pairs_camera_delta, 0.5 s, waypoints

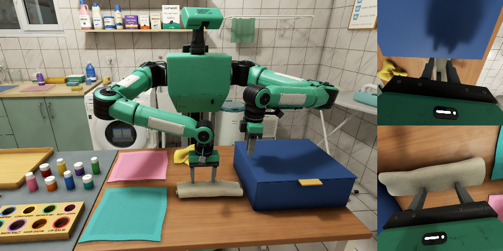R 57 213 875, 1 92 39, -100 3 -5, 70. L 230 91 832, 0 92 40, -8 40 -91, 30. Base. Camera 1391, 0 -92 -39

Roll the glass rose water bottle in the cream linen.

R: position x=-1 y=-3 z=+15 rotation rx=+0.2 ry=+0.0 rz=+0.0 | L: position x=+0 y=+0 z=+0 | base forward=+0 left=+0 turn_left=+0.0
